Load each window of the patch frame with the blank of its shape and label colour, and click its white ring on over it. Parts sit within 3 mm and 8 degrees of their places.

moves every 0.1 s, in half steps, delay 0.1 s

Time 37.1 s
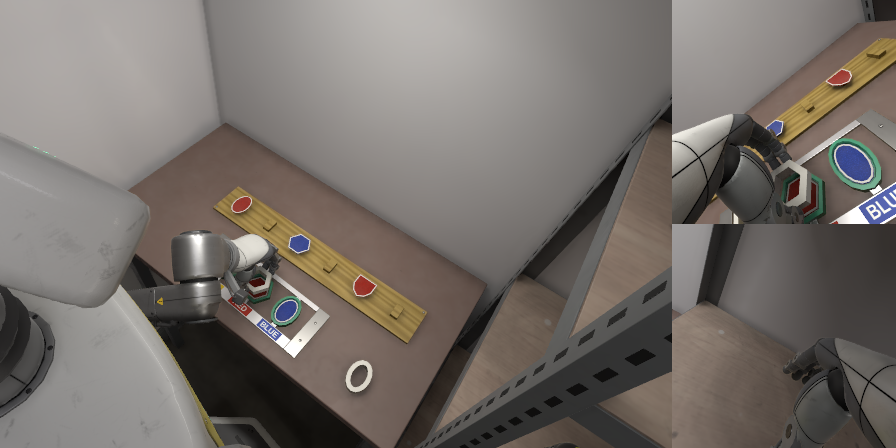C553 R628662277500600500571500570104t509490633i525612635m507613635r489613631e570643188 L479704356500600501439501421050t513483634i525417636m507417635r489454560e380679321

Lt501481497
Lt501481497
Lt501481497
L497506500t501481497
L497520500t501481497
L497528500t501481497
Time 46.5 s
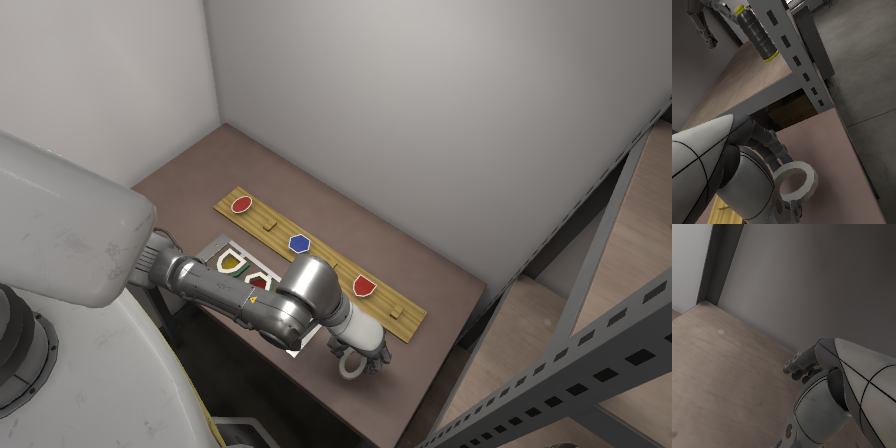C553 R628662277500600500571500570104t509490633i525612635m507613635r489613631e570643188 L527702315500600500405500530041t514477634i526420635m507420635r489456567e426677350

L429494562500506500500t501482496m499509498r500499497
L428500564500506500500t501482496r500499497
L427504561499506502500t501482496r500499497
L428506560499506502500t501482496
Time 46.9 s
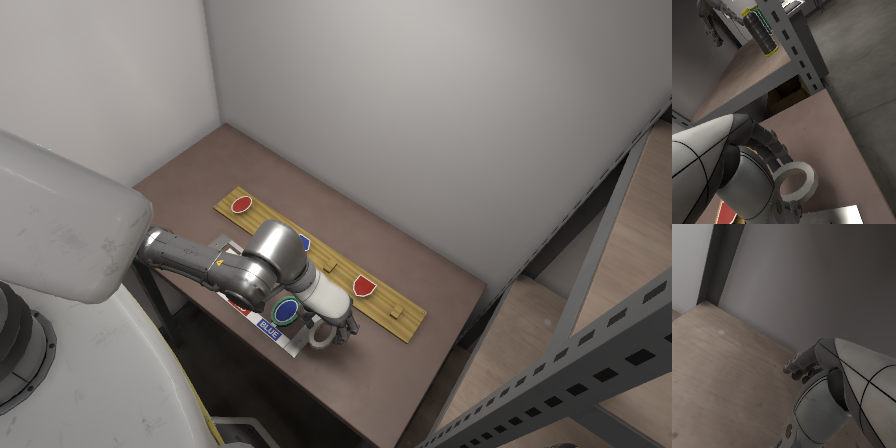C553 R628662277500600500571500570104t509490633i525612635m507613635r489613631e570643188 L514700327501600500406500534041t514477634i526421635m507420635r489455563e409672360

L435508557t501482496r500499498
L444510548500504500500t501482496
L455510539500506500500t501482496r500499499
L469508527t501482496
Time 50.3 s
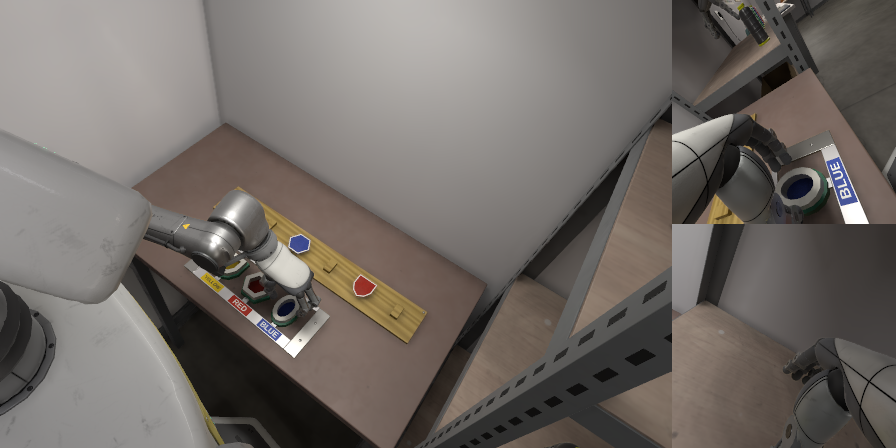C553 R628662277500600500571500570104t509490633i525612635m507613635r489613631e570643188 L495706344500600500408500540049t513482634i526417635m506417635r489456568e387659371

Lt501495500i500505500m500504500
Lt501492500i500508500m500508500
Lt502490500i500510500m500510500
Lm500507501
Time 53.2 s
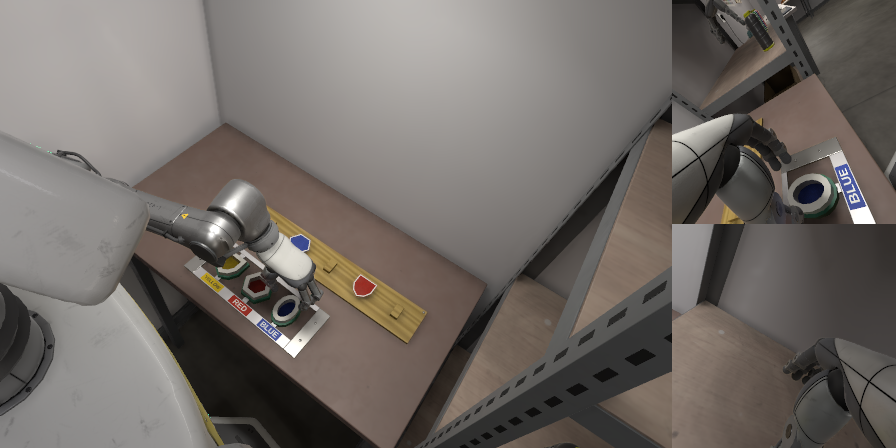C553 R628662277500600500571500570104t509490633i525612635m507613635r489613631e570643188 L496698345500600500408500540049t513482634i526416635m507416635r489457571e388657374

L529450532i500501500
L524460529
L515470520
L508480513
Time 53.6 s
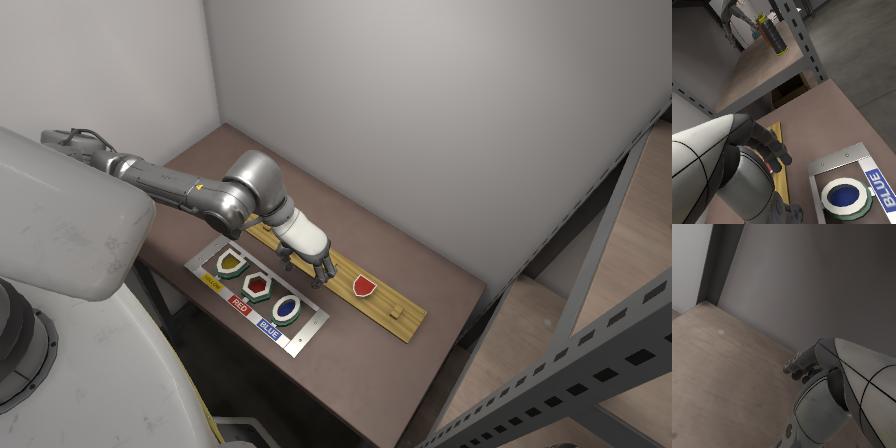C553 R628662277500600500571500570104t509490633i525612635m507613635r489613631e570643188 L502688352500600500408500540046t513481634i526418635m507418635r489457571e395652382

L503490507
hold
hold
hold
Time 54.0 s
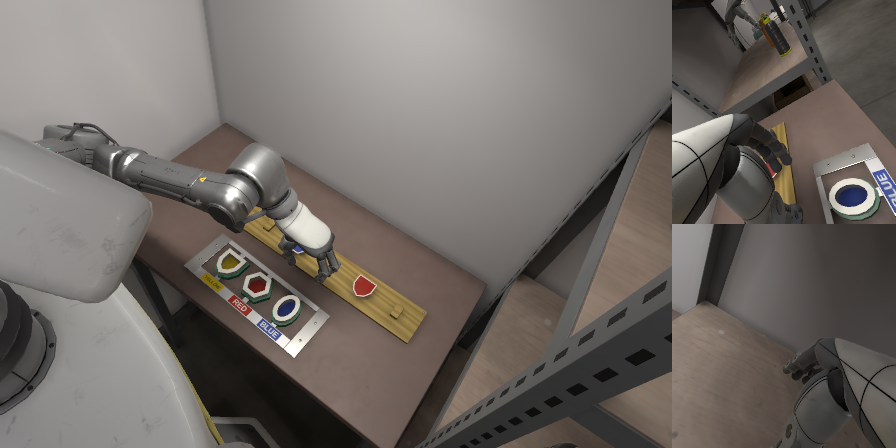C553 R628662277500600500571500570104t509490633i525612635m507613635r489613631e570643187 L503686353500600500408500540046t513481634i526418635m507418635r489457571e397650384

hold
hold
hold
hold
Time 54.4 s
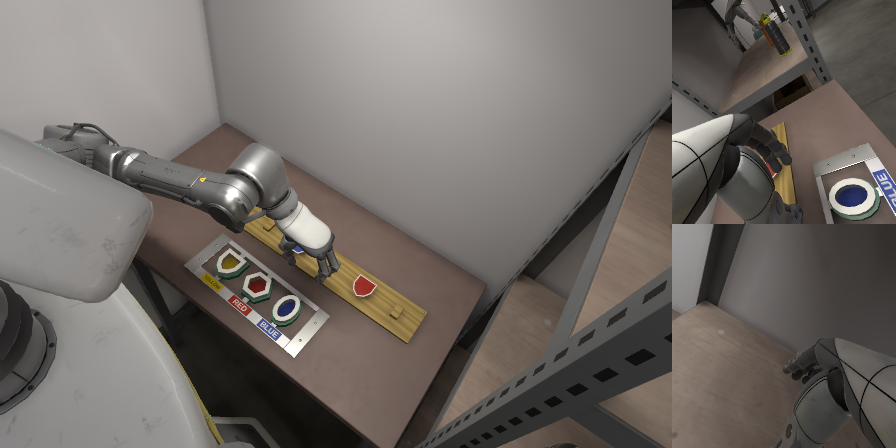C553 R628662277500600500571500570104t509490633i525612635m507613635r489613631e570643188 L503686353500600500408500540046t513481634i526418635m507418635r489457571e397650384

hold
hold
hold
hold
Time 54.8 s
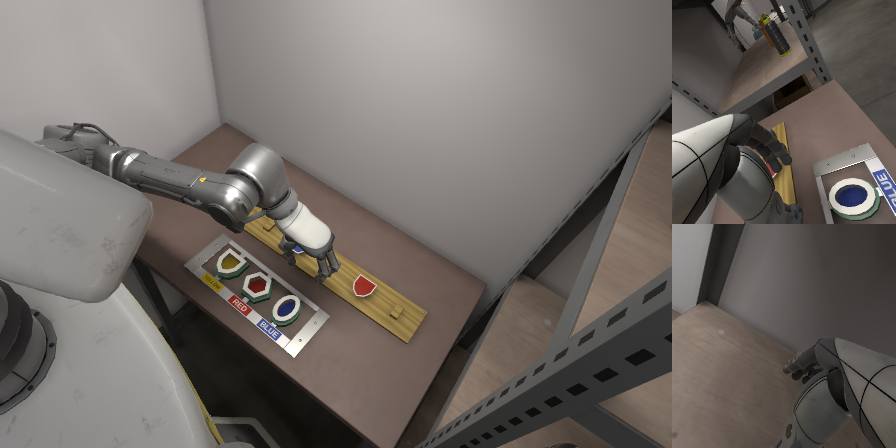C553 R628662277500600500571500570104t509490633i525612635m507613635r489613631e570643188 L503686353500600500408500540046t513481634i526418635m507418635r489457571e397650384

done
